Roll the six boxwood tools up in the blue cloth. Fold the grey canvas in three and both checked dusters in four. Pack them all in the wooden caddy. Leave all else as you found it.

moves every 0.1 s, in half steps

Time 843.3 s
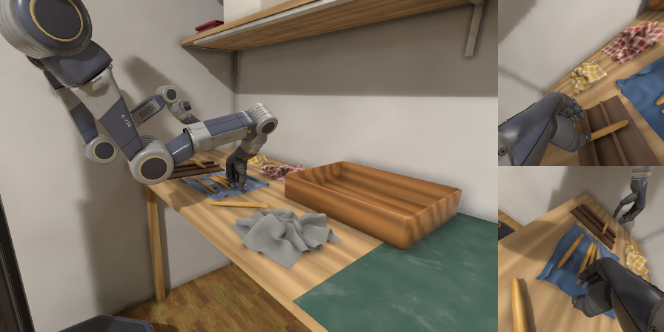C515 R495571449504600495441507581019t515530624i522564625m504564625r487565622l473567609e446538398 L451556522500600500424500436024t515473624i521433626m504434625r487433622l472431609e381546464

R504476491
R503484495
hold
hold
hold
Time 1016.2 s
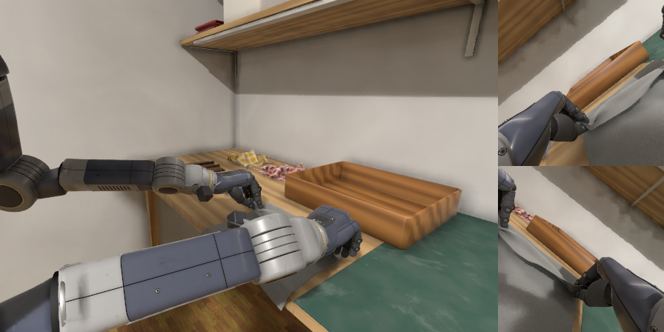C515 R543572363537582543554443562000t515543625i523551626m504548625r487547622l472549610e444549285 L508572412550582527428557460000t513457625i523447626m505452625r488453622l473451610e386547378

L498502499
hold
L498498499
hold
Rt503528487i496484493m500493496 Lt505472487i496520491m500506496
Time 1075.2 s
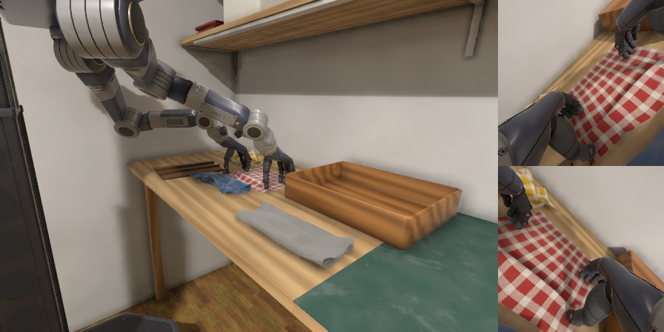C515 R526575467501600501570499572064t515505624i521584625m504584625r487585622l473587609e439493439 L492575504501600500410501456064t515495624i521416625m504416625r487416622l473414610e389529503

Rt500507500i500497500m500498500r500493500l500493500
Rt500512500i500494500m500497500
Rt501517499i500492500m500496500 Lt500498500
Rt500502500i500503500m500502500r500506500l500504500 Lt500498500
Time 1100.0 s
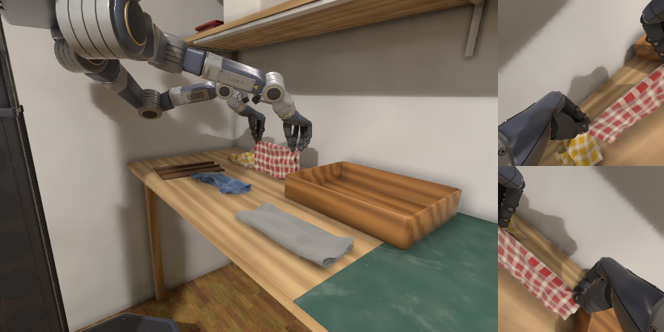C515 R543545476508599507573489568000t513535625i519547624m505550625r488547622l472549609e448476442 L512545520509599505413510452000t516458625i525449626m505450626r487453621l472451609e407512513

R513476506 L507476503503500495500
R509480504502500496500 L506480505
R505486503e509494500 L505484503502500496500
R504492502503500499500e507490499
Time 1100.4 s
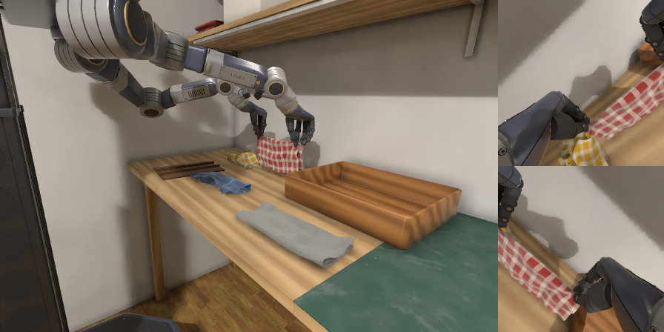C515 R545541478510599509573487568000t513535625i519547624m505550625r488547622l472549609e449474441 L513541522512599506413514452000t516458625i525449626m505450626r487453621l472451609e408511513

R501496498e509496500
L499498497
hold
hold
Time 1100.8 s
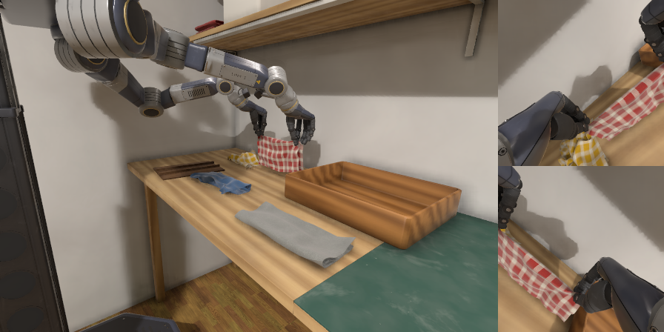C515 R545541478510599510573486567000t513535625i519547624m505550625r488547622l472549609e450473441 L514541522512599506414514452000t516458625i525449626m505450626r487453621l472451609e408511513

hold
hold
hold
hold
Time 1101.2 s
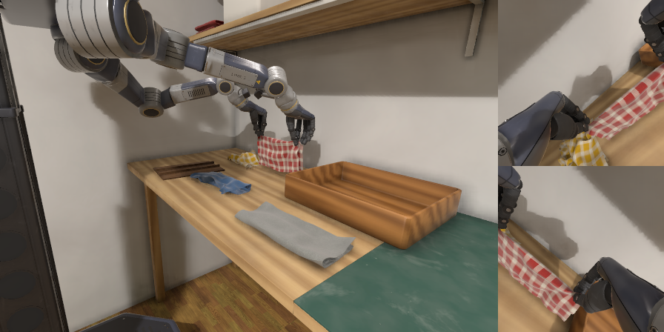C515 R545541478510599510573486567000t513535625i519547624m505550625r488547622l472549609e449473441 L514541522512599506414514452000t516458625i525449626m505450626r487453621l472451609e408511513

hold
hold
hold
hold
R495504493 L494502495
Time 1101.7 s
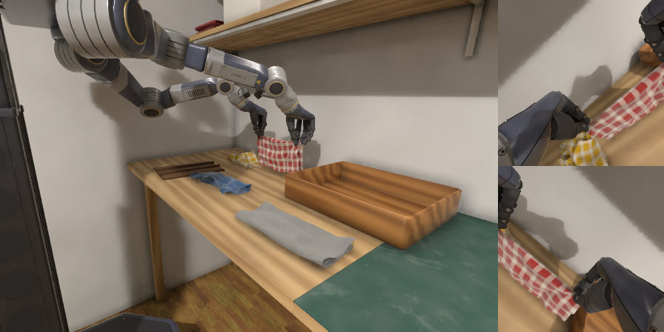C515 R545541478510599510573486567000t513535625i519547624m505550625r488547622l472549609e449473441 L514541522512599506414514452000t516458625i525449626m505450626r487453621l472451609e408511513

R490508488501500498500 L489508490503500499500
R485512486 L484512488
R481514484502500496500 L480514486501500498500
R482518482504500497500 L481518484502500496500e479516498
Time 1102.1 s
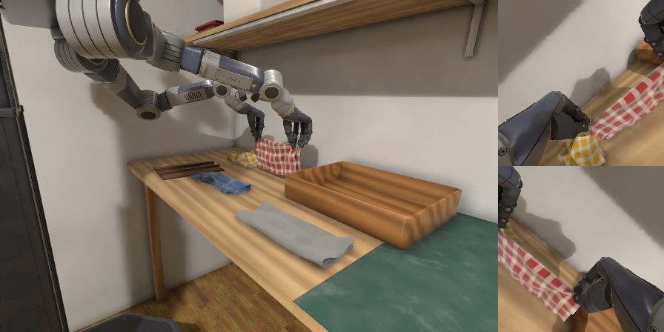C515 R543543476511599510572485567000t513535625i519547624m505550625r488547622l472549609e446476442 L511543520513599508414515452000t516458625i525449626m505450626r487453621l472451609e404514512

R480520481 L479520483
R478522481501500498500 L477522482501500498500
R477524480502500496500e477520498 L476524481501500498500
R475526479e481518498 L475524479502500496500
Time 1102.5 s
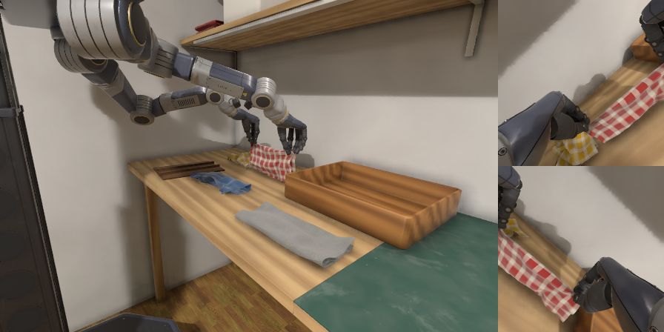C515 R538549473513598512572482567000t513535625i519547624m505550625r488547622l472549609e441480441 L506549516515598508414518452000t516458625i525449626m505450626r487453621l472451609e399519511

R475526479503500499500 L475524479
R475526479504500497500 L474526481501500498500
R477526480 L476526481503500499500
R475528479501500498500 L474526481504500497500
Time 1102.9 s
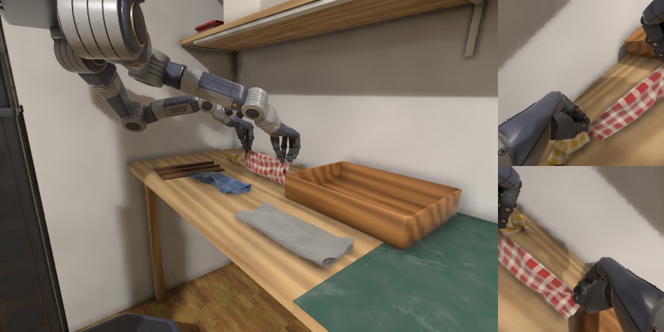C515 R532554469515598514572480567000t513535625i519547624m505550625r488547622l472549609e435486440 L500554512517598510414520452000t516457625i525449626m505450626r487453621l472451609e392525507

R475528479503500499500 L475528479i495514494
R475526479504500497500e478530490 L474526481501500498500
R477526480 L476524481501500498500
R477526480501500498500 L476526481501500498500
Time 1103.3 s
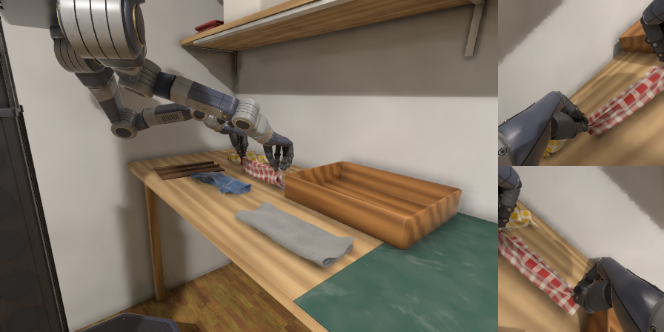C515 R527561465516597515571478566000t513535625i519547624m505550625r488547622l472549609e429492438 L495560508520597511415522452000t514456625i521448626m505450627r487453621l472451609e386531502

R479524479504500497500 L477526482502500496500e473518478
R480524481 L479524483504500497500i499516494
R480524481502500496500 L479522483504500497500
R481522484 L480520486
